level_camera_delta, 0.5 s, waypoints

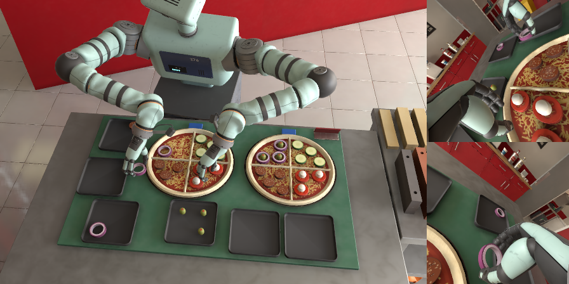R -242 1060 820, 0 100 -1, -61 -1 -79, 42, tips 13 11 105, 18 66 105, 4 67 105. L -22 1063 802, 0 100 0, 66 0 75, 26, tips 13 -20 105, 18 -59 105, 3 -59 106. Base. Camera 1140, 0 75 66, 100 1 0

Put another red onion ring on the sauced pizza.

R607513634501472500485t500503500i500498500m500500500 L466502428500474500501t500500500i500500500m500501500 B500500500
